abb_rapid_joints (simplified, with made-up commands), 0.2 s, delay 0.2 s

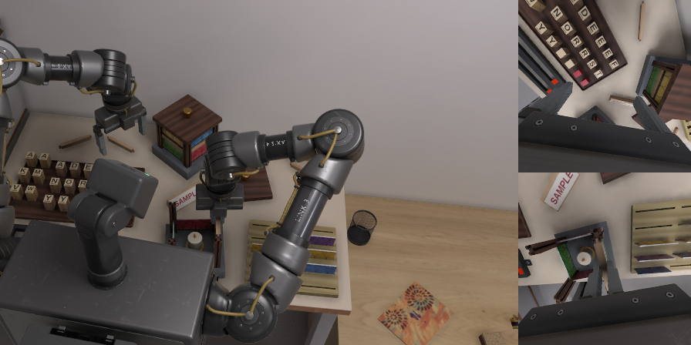R joints 123 22 -103 135 -68 18 10, 384 -140 149, 6 2 -100, 24 -97 0, 11. L joints 133 12 -130 96 -57 39 -138, 541 150 200, 0 0 -100, 78 -62 0, 110. Torso joints 720. Base. Camera -410 -260 1266, 65 3 -76, 15 -98 10
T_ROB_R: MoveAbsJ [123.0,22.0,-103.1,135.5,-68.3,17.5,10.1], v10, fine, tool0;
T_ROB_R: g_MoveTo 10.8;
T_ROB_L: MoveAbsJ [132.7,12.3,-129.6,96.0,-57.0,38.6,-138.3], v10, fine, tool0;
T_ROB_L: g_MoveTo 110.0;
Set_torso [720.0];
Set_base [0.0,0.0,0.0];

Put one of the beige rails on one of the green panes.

T_ROB_R: MoveAbsJ [119.0,20.7,-106.3,133.1,-67.4,16.0,7.9], v150, fine, tool0;
T_ROB_R: g_MoveTo 0.0;
